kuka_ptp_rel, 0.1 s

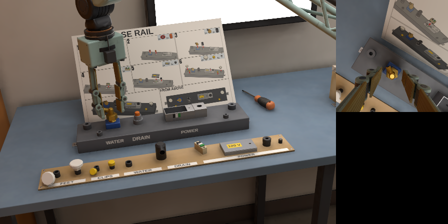R joints 54 59 62 0 59 -169, 625 -814 115, 0 0 -100, -90 -43 0, 58. Torso joints 152. Base. Camera 604 395 677, -12 -89 -45, -98 17 -6

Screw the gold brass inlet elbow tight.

; hold
